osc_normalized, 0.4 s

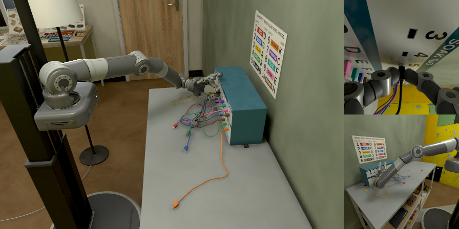R 760 282 155, 69 -72 6, -1 8 100, 3, tips 0 -14 175, 30 95 176, 0 12 177, -30 95 176. Base. Camera 509 -1015 893, 0 83 -55, 100 -4 -5

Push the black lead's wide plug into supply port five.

[0.026, -0.006, 0.001, 0.000, 0.000, 0.000, 1.00, 0.000, 0.007, -0.007, 0.000, 0.000, 0.000, 0.000, -0.006, -0.006, 0.000, 0.000, 0.000, 0.000, 0.000, 0.000]
